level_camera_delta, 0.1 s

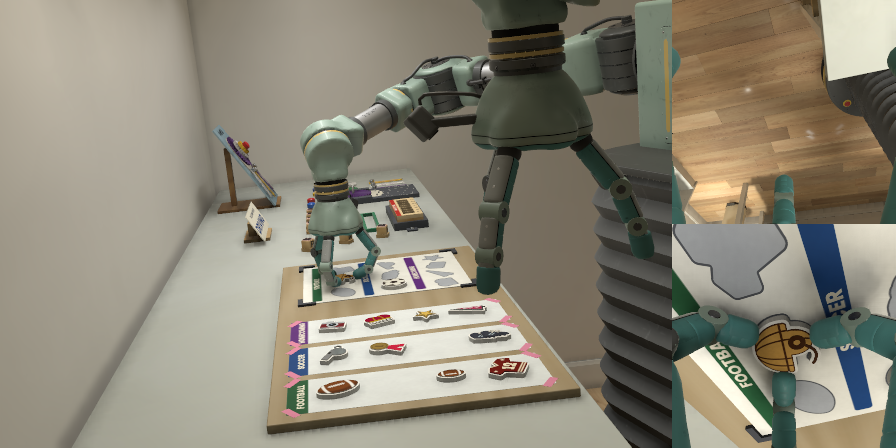R -37 418 1400, 0 100 0, 64 0 -77, 39, tips 0 -27 132, 24 14 132, -24 14 132. L 150 194 679, 0 100 0, -33 0 95, 142, tips 0 82 147, 71 -41 147, -71 -41 147. Base. Camera 1251, -3 22 98, 99 11 0

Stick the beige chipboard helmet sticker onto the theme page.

R501501498500500500486t500501500i499500500m501500500 L500500500500500500500 B500500500
